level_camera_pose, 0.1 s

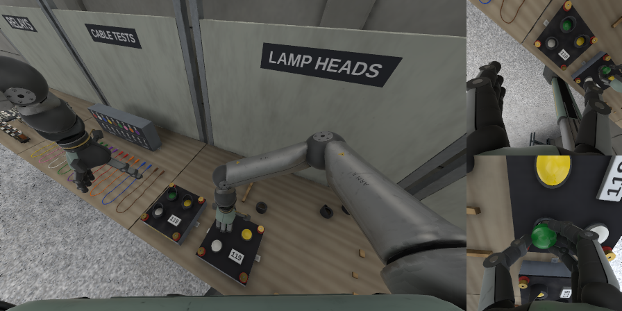R -25 700 263, 0 100 0, -29 0 -96, 38, tips 0 -29 145, 23 15 146, 0 27 147, -23 13 147. L -383 410 286, 0 100 -1, 98 0 18, 126, tips 0 76 145, 23 -74 147, 0 -74 147, -23 -74 147. Base. Camera 800, 0 73 69, 100 0 0
R494675316500600500471500404038t500500500i500500500m500500500r500500500 L404603321500600499598500518126t500500500i500500500m500500500r500500500 B500500500

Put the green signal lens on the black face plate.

R494676315500600500471500404023t500507499i500496499m500496499r500496499 L404603322
